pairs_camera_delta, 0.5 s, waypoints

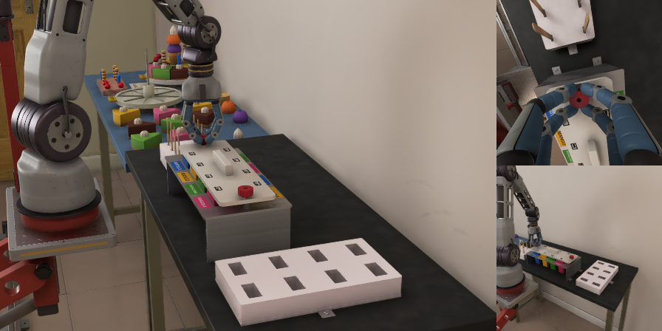R -108 -72 1791, 1 94 35, 99 -5 10, 4, tips 18 -10 146, 18 10 146, -18 10 147, -18 -10 146. Camera 698, -1 -94 -35

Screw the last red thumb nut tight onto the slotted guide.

position x=+0 y=+1 z=+1 rotation rx=+1.3 ry=+57.4 rz=+21.5 grip=-1 thumb thumb_x=+0 thumb_y=+1 thumb_z=+0 index index_x=+0 index_y=+1 index_z=+0 middle middle_x=+0 middle_y=-1 middle_z=-1 ring ring_x=+0 ring_y=+0 ring_z=+1
